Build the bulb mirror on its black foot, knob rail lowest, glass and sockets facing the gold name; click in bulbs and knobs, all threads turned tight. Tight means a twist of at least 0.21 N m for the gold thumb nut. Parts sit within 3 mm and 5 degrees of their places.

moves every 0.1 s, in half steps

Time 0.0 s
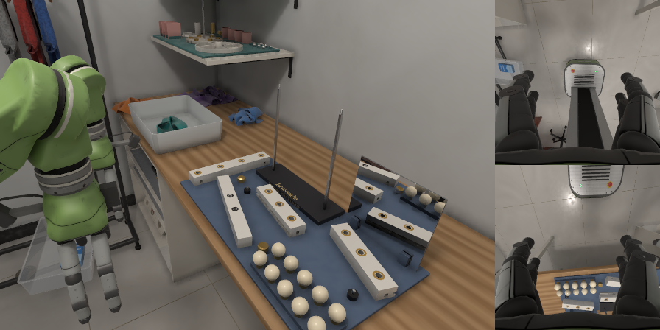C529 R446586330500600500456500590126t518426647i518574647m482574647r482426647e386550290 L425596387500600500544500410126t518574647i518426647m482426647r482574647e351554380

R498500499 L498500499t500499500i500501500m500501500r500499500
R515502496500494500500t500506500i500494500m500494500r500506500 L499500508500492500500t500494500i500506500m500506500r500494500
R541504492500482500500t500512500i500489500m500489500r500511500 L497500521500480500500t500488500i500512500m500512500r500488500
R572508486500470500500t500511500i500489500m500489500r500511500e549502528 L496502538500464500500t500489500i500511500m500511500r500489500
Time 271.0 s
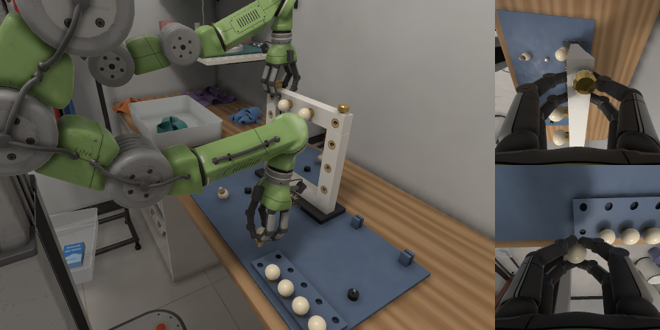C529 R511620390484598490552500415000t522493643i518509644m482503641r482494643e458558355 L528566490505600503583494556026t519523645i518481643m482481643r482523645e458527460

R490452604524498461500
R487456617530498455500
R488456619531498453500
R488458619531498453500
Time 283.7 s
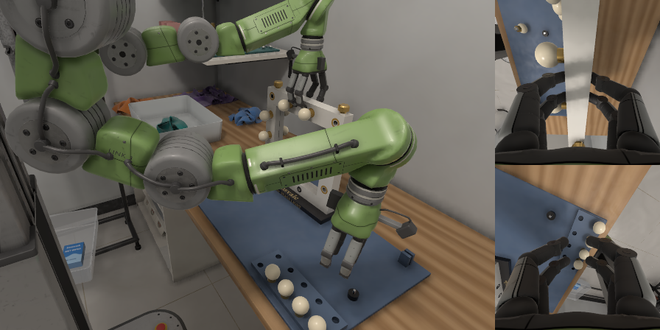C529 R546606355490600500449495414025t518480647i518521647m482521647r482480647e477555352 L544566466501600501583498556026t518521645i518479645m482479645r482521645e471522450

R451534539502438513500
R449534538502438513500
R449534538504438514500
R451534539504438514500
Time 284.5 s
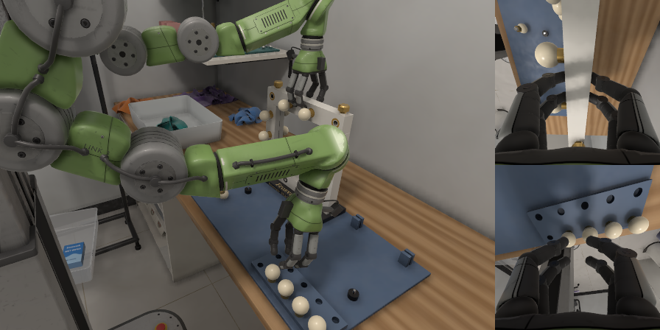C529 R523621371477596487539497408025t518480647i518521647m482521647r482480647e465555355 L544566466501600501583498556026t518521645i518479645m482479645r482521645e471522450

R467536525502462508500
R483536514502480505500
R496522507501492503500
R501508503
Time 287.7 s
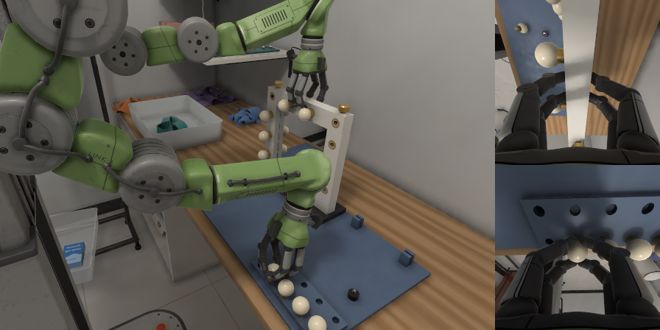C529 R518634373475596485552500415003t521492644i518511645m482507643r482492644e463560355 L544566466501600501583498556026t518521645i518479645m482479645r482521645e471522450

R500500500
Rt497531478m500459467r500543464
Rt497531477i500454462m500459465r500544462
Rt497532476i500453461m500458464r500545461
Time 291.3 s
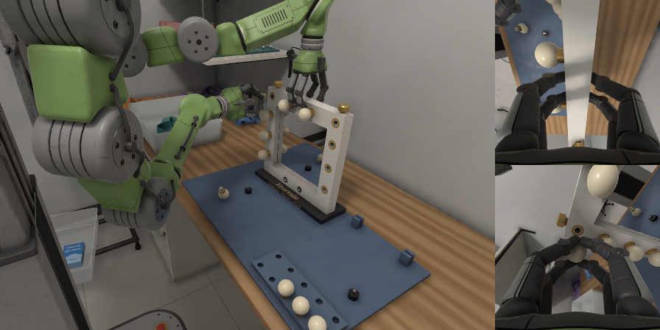C529 R508569483564509576520594472000t522497642i518510645m482505643r482491645e454579362 L544566466501600501583498556026t518521645i518479645m482479645r482521645e471522450

R503502499t496514492i500470482m500475485r500531481
hold
Rt496513492i500471482m500476485r500530481
Ri500472483m500477486r500529482
Rt496512493i500473484m500478487r500528483
hold
Rr500528484
R502502501
hold
Rt496511493i500474485m500479488r500527484
R503502502
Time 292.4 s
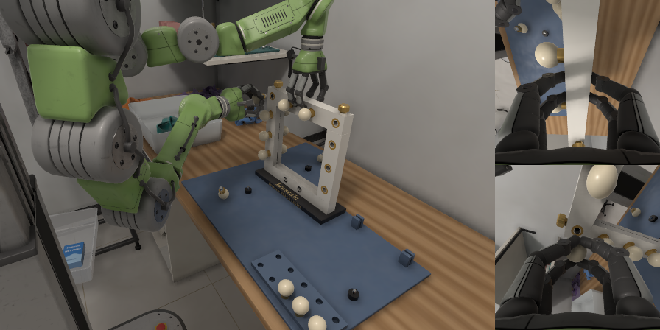C529 R509570483564509576520594472000t522497642i518510645m482505643r482491645e454579362 L544566466501600501583498556026t518521645i518479645m482479645r482521645e471522450

hold
R503502495t496512493i500473484m500478487r500528483
R506502478r500529482
R508502461
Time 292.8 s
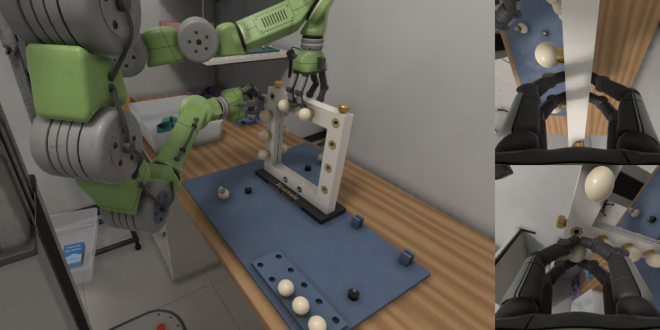C529 R509570481564510576520594472000t522497642i518510645m482505643r482491645e453579360 L544566466501600501583498556026t518521645i518479645m482479645r482521645e471522450

R511500449
R513500445
R510500453
R508502470
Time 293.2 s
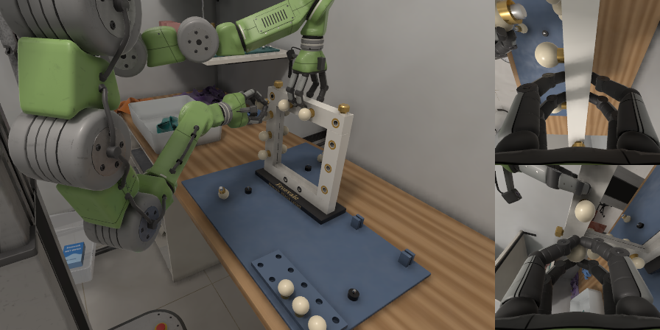C529 R511570470564510577520594472000t522497642i518510645m482505643r482491645e451579350 L544566466501600501583498556026t518521645i518479645m482479645r482521645e471522450

R505502487
hold
hold
hold
hold
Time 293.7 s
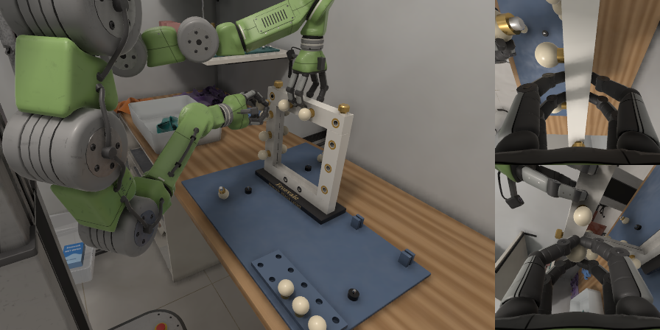C529 R511570468564509576520594472000t522497642i518510645m482505643r482491645e450579348 L544566466501600501583498556026t518521645i518479645m482479645r482521645e471522450

R493502524498506503500
R488502546496510507500
R484500562492514509500
R485500567491514511500
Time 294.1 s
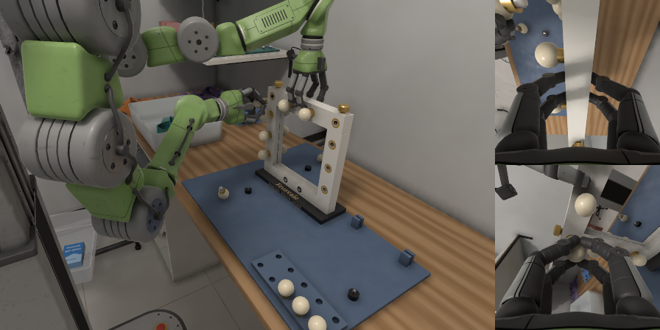C529 R509570476568514572514594468000t522497642i518510645m482505643r482491645e453579358 L544566466501600501583498556026t518521645i518479645m482479645r482521645e471522450

R500498557493510508500
R515500538
R515502518498502503500
hold
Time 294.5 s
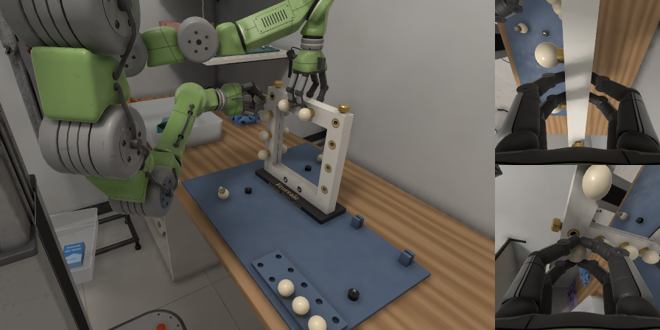C529 R510570484571519567509593465000t522497642i518510645m482505643r482491645e454577369 L544566466501600501583498556026t518521645i518479645m482479645r482521645e471522450

hold
R502500501
hold
hold
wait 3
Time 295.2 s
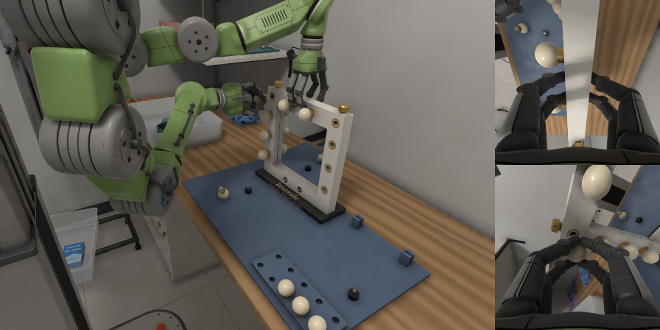C529 R510570484571519567508593465000t522497642i518510645m482505643r482491645e454577369 L544566466501600501583498556026t518521645i518479645m482479645r482521645e471522450

R512500507501498498500
R523500513
R524500514
R518502513
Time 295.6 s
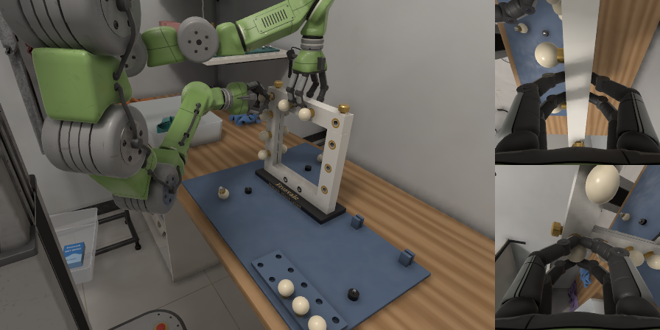C529 R514570487571519568509593465000t522497642i518510645m482505643r482491645e455577371 L544566466501600501583498556026t518521645i518479645m482479645r482521645e471522450

R512502507
hold
hold
hold
R509500505
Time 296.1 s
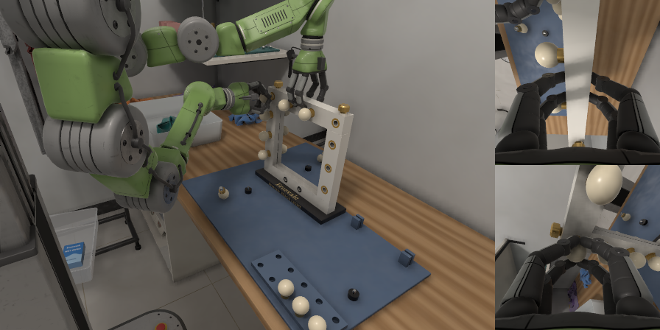C529 R515570487571519568509593465000t522497643i518510645m482505643r482491645e456576371 L544566466501600501583498556026t518521645i518479645m482479645r482521645e471522450

R517500510
R521500512
R524500514
R529500518t496513492i500471482m500475485r500530482
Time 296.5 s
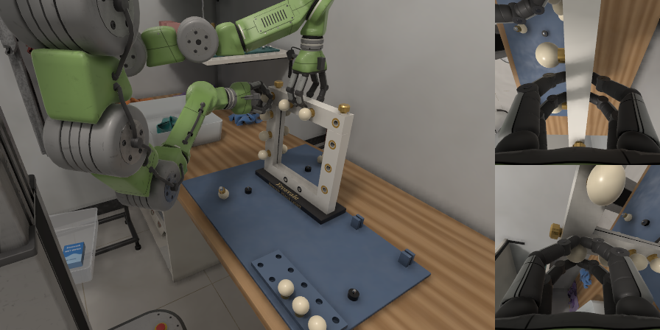C529 R516570488570519568509593465000t522497642i518510645m482506643r482491644e456576373 L544566467502600501583498556026t518522645i518480645m482480644r482522645e471522450

R533500519t496514491i500469480m500474484r500532480
R531502518t496516490i500467478m500472482r500534478 Li500549464m500549465
R524502514t496518489i500465477m500470480r500536476
R513504505t496519487i500463474m500468477r500538473
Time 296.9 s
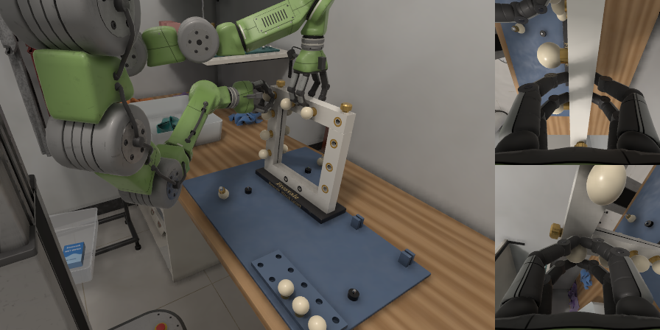C529 R517569490570519569509593465000t522498642i518509644m482505642r482491644e457576374 L545566467503600502583497556026t518525645i518483643m482483643r482525645e471522450

R504504500
R500502496m500468478
R497500494
R498500495
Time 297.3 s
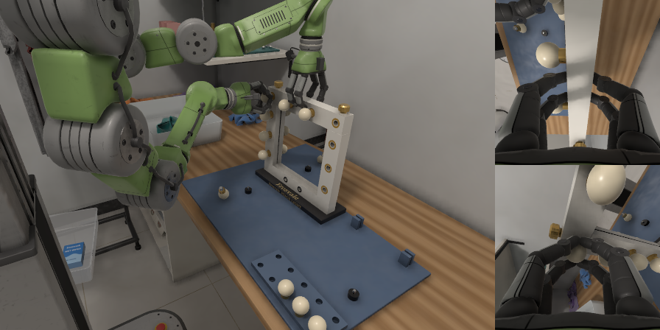C529 R516570488571519568509593465000t522497642i518509644m482505642r482491644e456576373 L544566466502600501583497556026t518523644i518481644m482481644r482523645e470523450

hold
hold
hold
R503500499500500500500t496519488i500464475m500469479r500537474
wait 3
Rt498517489i500466477m500471481r500535476
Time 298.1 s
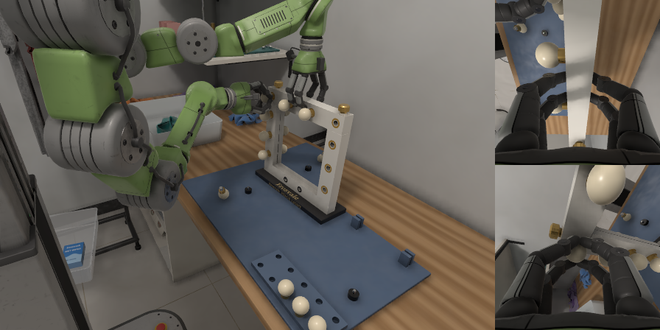C529 R516570488571519568509593465000t522497642i518509644m482505642r482491644e456576372 L544566466502600501583498556026t518523644i518480644m482480644r482523645e470523450

Rt498507495i500479488m500484491r500522488
Rt497490502i500500499m500505501r500500499
Rt496481505i500512502m500516504r500488502
Rt496480505i500513502m500518504r500487502
Rt496479505i500513502m500518504r500488501
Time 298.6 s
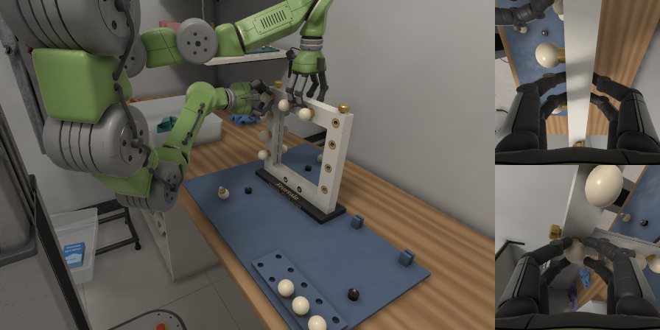C529 R516569488571518568509593465023t519481646i518520646m482520646r482479647e456576372 L544566466502600501583497556026t518523644i518480644m482480644r482523645e470523450

Rt498485503i500505501m500506502r500493501
Rt500499500i500501500m500500501r500499500
Rt501504500i500499500m500497500r500502500
Rt501505500r500503500
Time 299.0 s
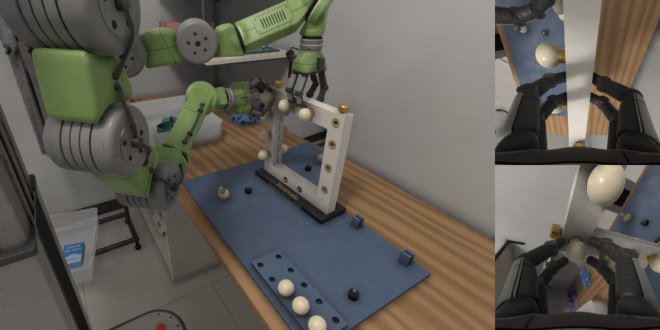C529 R516570488571519568509593465030t518476647i518523647m482522647r482477647e456576372 L544566466502600501583497556026t518523644i518480644m482480644r482523645e470523450

Rt500503500i500499500
hold
hold
R484498484
R469494464497498501500t500501500i500499500m500499500r500501500
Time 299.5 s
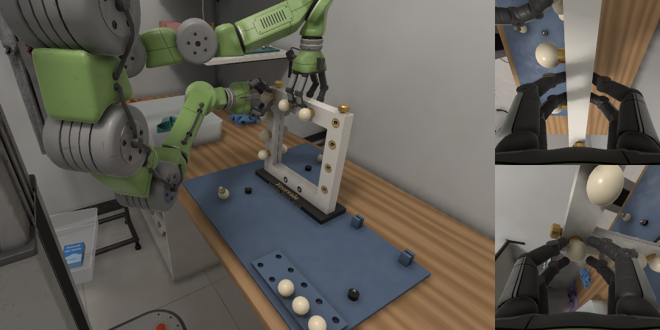C529 R514569487571519568509593465027t518478647i518522647m482522647r482478647e455577371 L544566466502600501583498556026t518523644i518480644m482480644r482523645e470523450

R476502445488492505500
R492516429477484512500i500499500r500501500
R508530417464476519500
R517538409456470521500
